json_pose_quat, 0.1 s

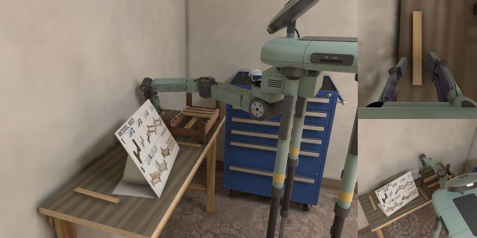R 955 -127 46, 12 -42 -90, -97 -26 -1, 48. Base. Camera -106 1187 660, 52 -77 -36, -83 -55 -2
{"arm": {"position": [0.955, -0.127, 0.046], "rotation": [0.135, 0.773, -0.593, 0.181], "gripper": 0.048}, "base": [0.000, 0.000, 0.000]}

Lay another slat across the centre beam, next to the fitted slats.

{"arm": {"position": [0.956, -0.129, 0.029]}}
